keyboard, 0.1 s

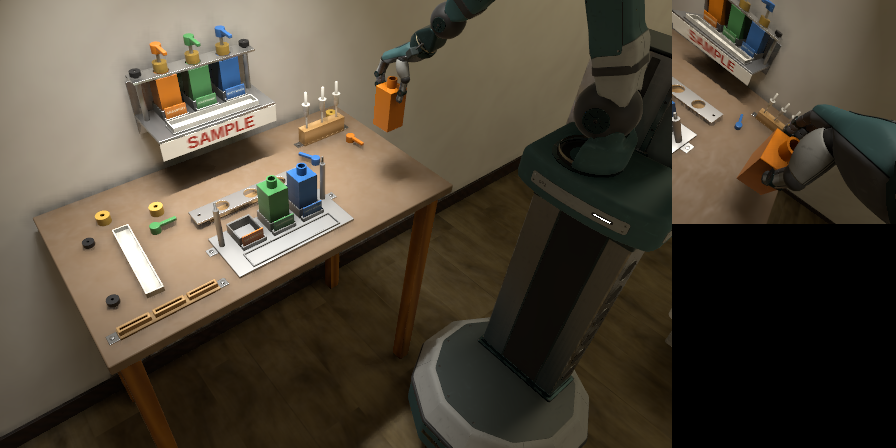R 145 623 1171, -10 99 -8, -62 0 79, 47, tips 15 13 125, 22 75 125, 4 76 125. Base. Camera 1720, 1 67 74, 100 -2 0

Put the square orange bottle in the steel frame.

> x15 B 3 0 0.0
